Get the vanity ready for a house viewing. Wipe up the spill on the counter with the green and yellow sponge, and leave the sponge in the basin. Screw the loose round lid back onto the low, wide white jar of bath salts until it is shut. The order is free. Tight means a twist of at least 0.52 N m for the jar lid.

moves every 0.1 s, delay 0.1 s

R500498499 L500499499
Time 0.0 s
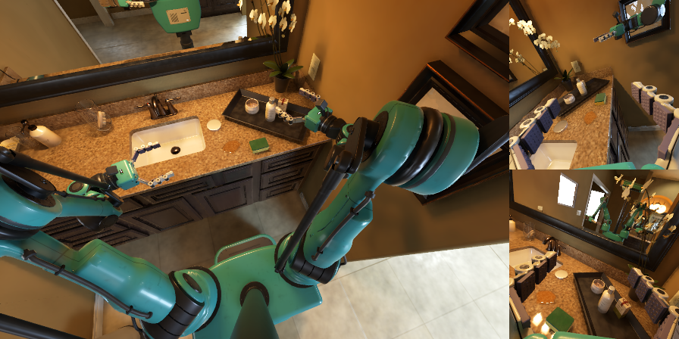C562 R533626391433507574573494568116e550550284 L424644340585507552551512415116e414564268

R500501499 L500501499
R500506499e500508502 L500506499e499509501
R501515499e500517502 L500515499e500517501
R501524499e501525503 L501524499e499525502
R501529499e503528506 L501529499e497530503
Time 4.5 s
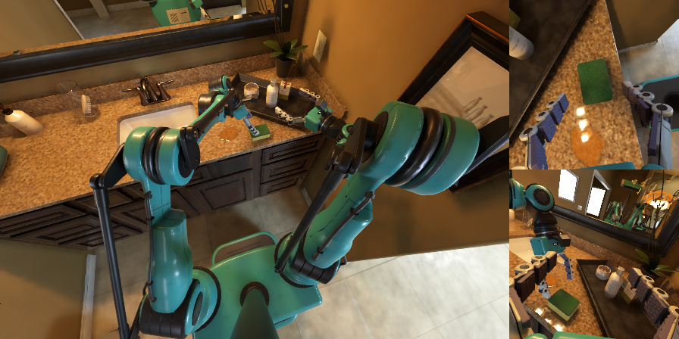C562 R533626391433507574573494568116e549550284 L500669400543589514530500405094e461572295

hold
hold
hold
L499497498
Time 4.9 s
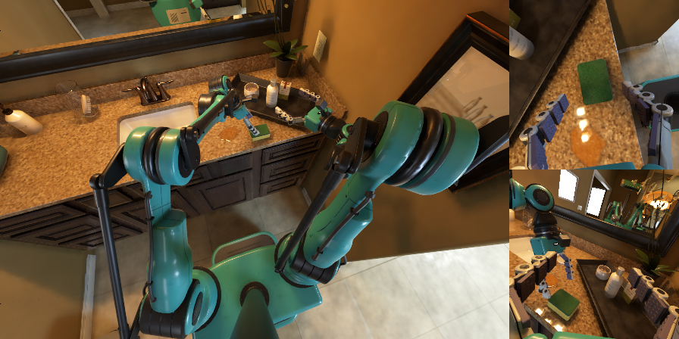C562 R533626391433507574573494568116e549550284 L500669400543589514530500405094e461572295

hold
L499497498
hold
hold
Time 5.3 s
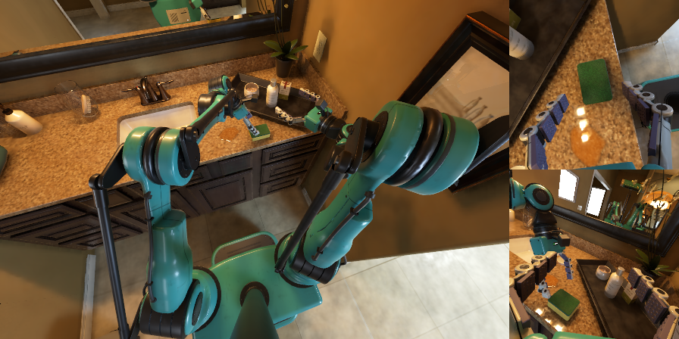C562 R533626391433507574573494568116e549550284 L500669400543589514530500405094e461571295

L503506500500500500496
L507515501500500500492
L512524502
L514528503500500500490
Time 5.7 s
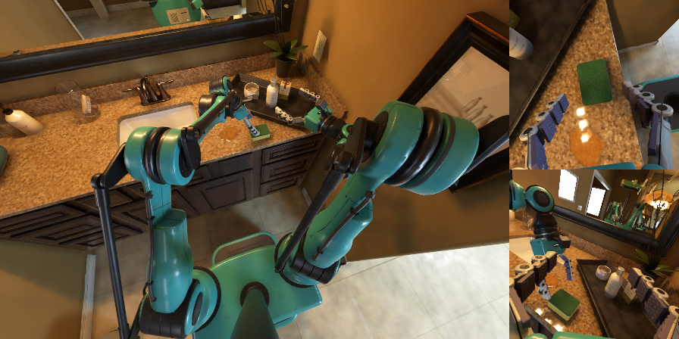C562 R533626391433507574573494568116e550550284 L501671401543589514530500405093e462572296

L514528502
L511523502
L507514501
L503506500
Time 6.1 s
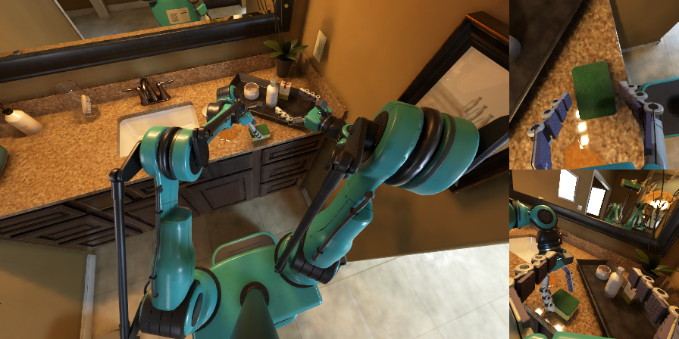C562 R533626391433507574573494568116e549550284 L505681401543589514530500405083e464577300

hold
L500499498500500500469
hold
L499498499
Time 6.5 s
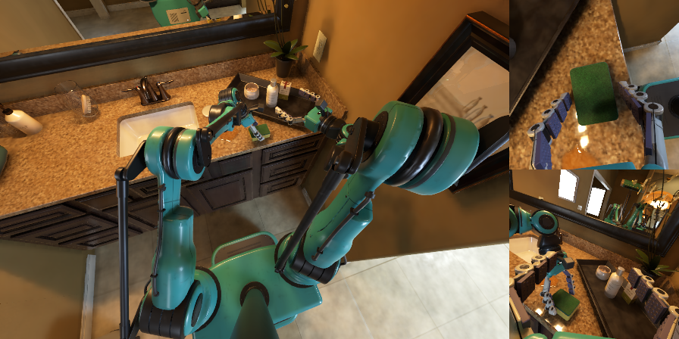C562 R533626391433507574573494568116e549550284 L506683402543589514531500405083e465579301

L499498499
hold
hold
hold
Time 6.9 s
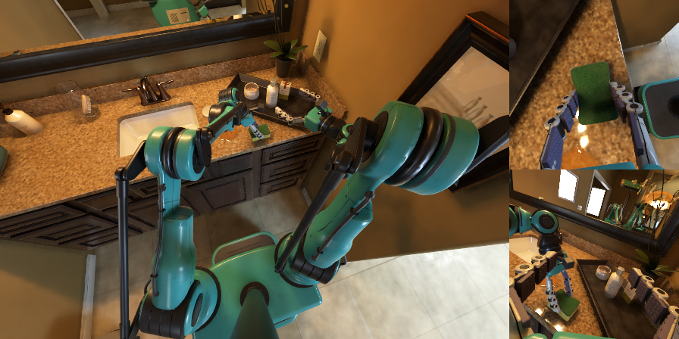C562 R533626391433507574573494568116e549550284 L506682402543589514531500405054e465578301

hold
L497492499500495501500
L494484498499489501500
L489479496499484502500
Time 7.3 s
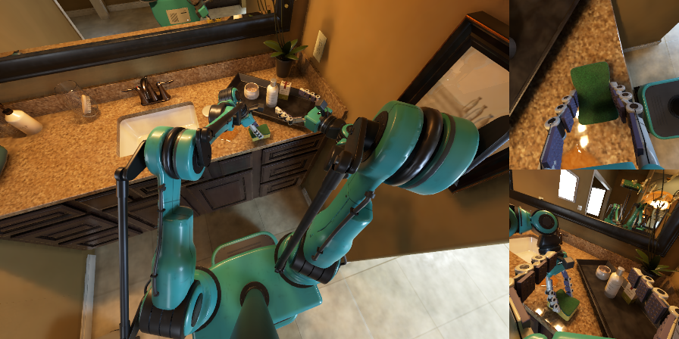C562 R533626391433507574573494568116e549550284 L506682402543589514531500405054e464578301

L485479495499480501500
L479483494500479501500
L475489493500478501500
L473496492501477501500
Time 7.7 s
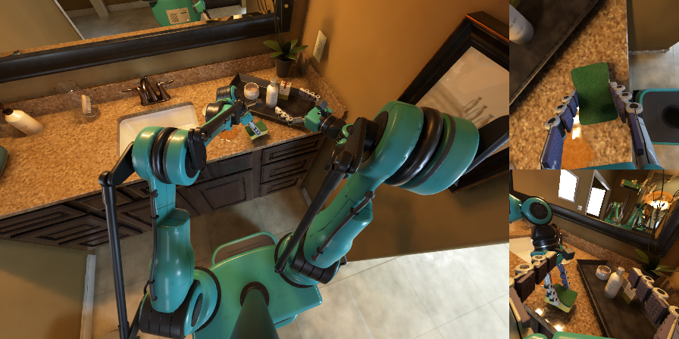C562 R533626391433507573573494568116e549550284 L502676401538590521550499413054e463572295

L473503492501477500500
L475509493501477500500
L478514494501478499500
L484518495501480499500
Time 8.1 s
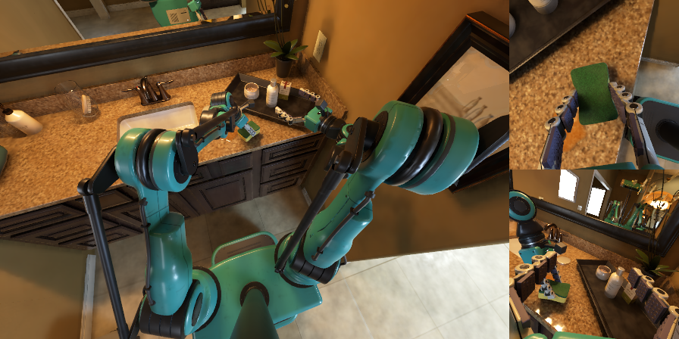C562 R533626391433507574573494568116e549550284 L494676399531590530568500427054e462567291

L489518496501483499500
L494512497
hold
hold
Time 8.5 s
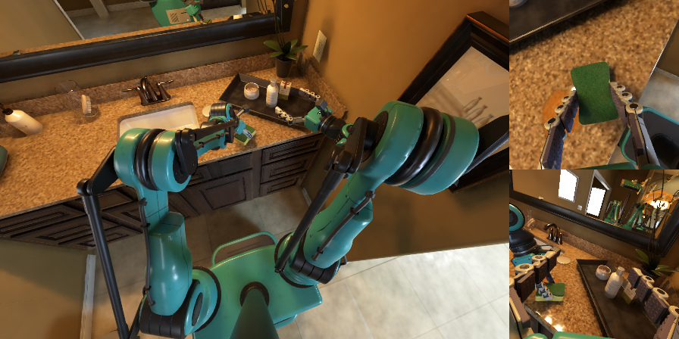C562 R533626391433507574573494568116e549550284 L489683398525589537584500445054e462568291

hold
L490500505
L480500511
L469500518
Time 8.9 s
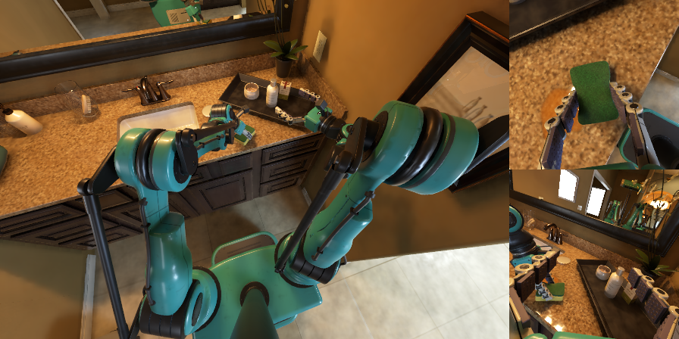C562 R533626391433507574573494568116e549550284 L488683398524589538584500446054e462568291

L463500522500500500500
L459500524
L458499524
L458499524
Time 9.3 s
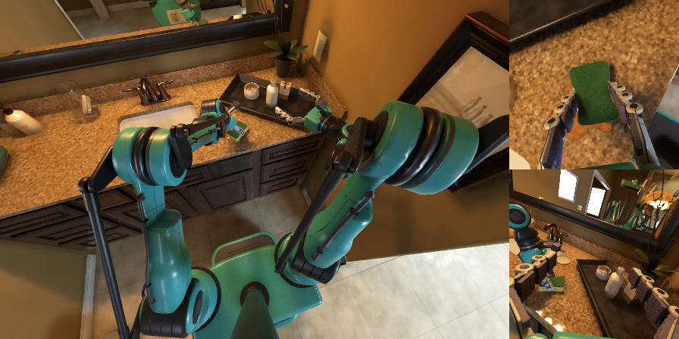C562 R533626391433507574573494568116e549550284 L478683405525589537584499446054e457571295

L457499521
L459499507
L463499491
L476499474
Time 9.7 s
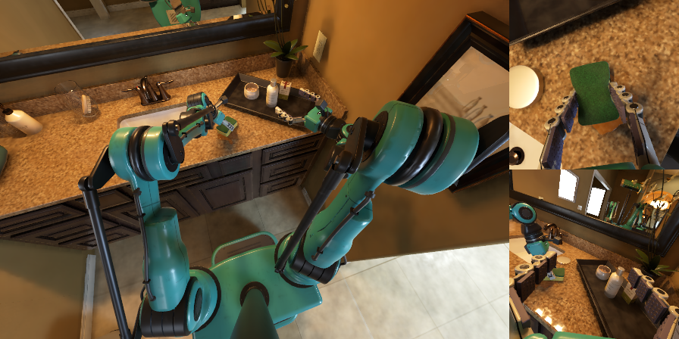C562 R533626391433507574573494568116e549550284 L465683411525590537584499446054e452574298

L491499465
L511499464
L526499467
L537499470
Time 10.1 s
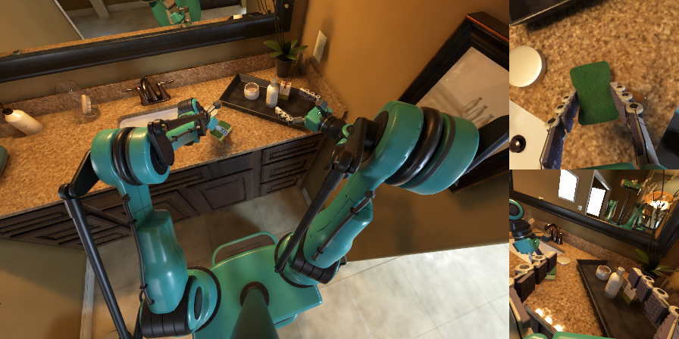C562 R533626391433507573573494568116e550550284 L460683403524589538585500447054e450570293

L540499473
L539499481
L533499490
L520500505
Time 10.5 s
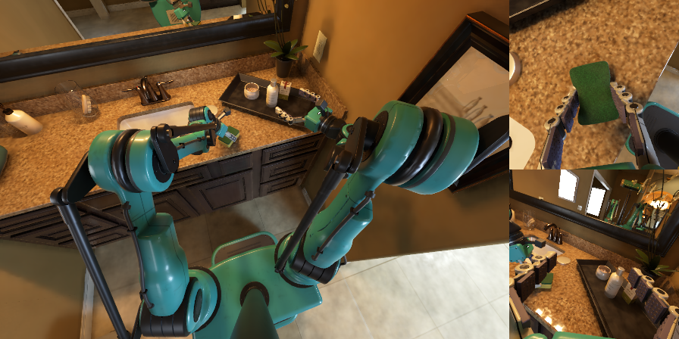C562 R533626391433507574573494568116e550550284 L472683394524589538585500447054e455565289

L504500517
L486500525
L472499527
L462499527
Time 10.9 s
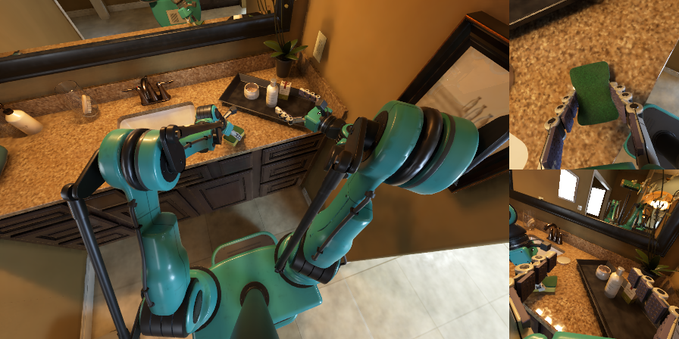C562 R533626391433507574573494568116e549550285 L475683398524590537584500446054e456567291

L460499525
L463499522
L469499518
L480499511
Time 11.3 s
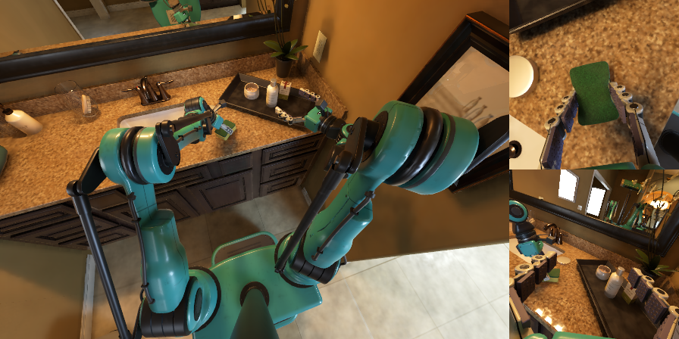C562 R533626391433507574573494568116e550550284 L464683406524590537584499446054e452571296

L488499505
hold
L498499500
hold
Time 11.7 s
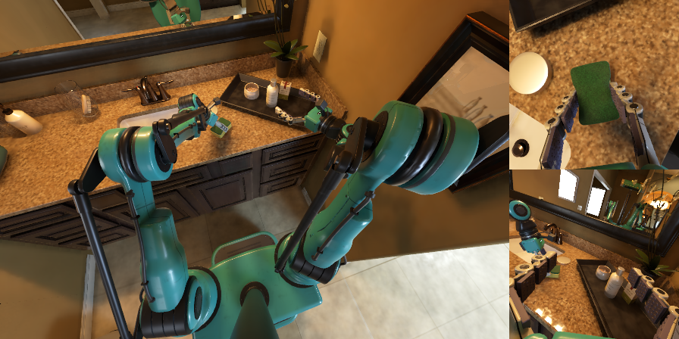C562 R533626391433507574573494568116e550550284 L459683409525589537584499446054e450573297

hold
L494491501500498501500
L488481502500496501500
L477469504500493501500
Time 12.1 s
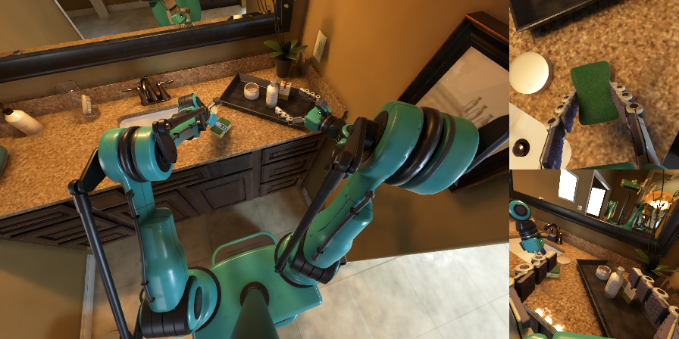C562 R533626391433507574573494568116e550550284 L459683409524589537584499446054e450573297

L466462506500491500500
L453465509501489500500
L444474511501489500500
L437485513501489500500
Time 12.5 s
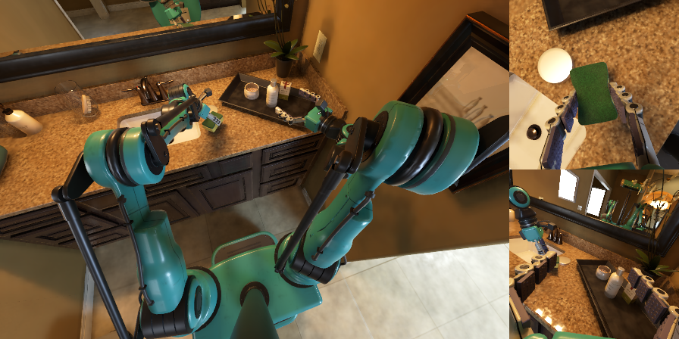C562 R533626391433507574573494568116e550550284 L449672412520590539589500455054e447570293

L434493513501489500500
L433498513501488500500
L434502513501488500500
L438513512501487500500
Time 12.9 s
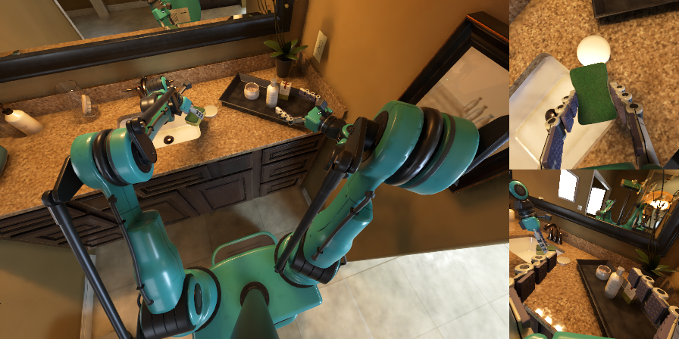C562 R533626391433507574573494568116e550550284 L428669416515590542594500467054e440572294

L444526511501486500500
L457542508502486501500
L471553505502487501500
L482560502502488501500
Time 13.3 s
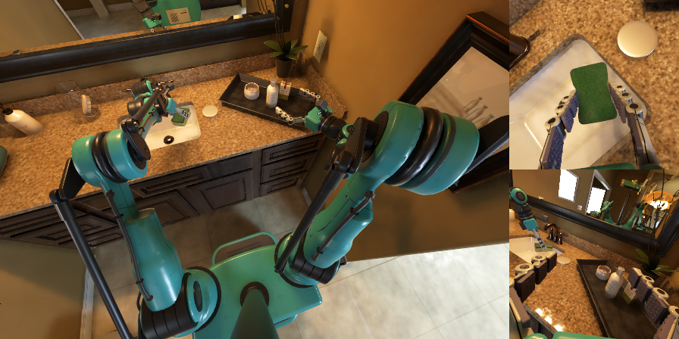C562 R533626391433507574573494568116e550550284 L410677421509589544598500481054e433580299

L489563501501489500500
L493565500501492500500
L496564499
L498556499500498500500
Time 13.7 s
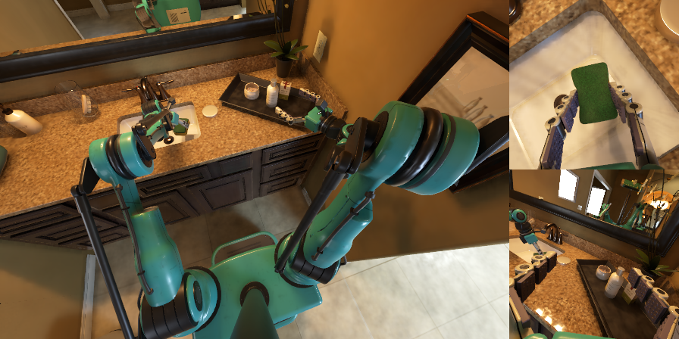C562 R533626391433507574573494568116e550550284 L404698422503588547600500494054e431590306

L499547499
L500536498
L500527498
L500516498
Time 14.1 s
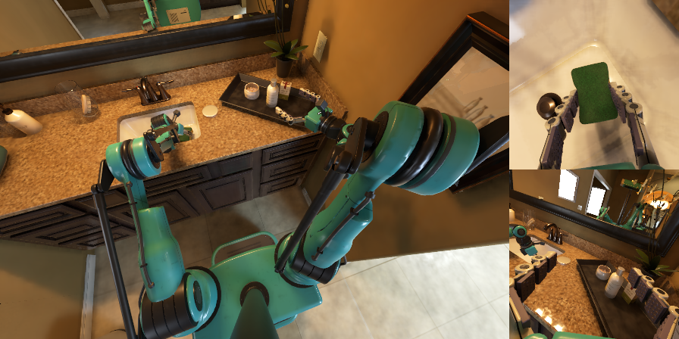C562 R533626391433507574573494568116e550550284 L404715422502588547600500496054e429601311

L500506499
hold
hold
hold
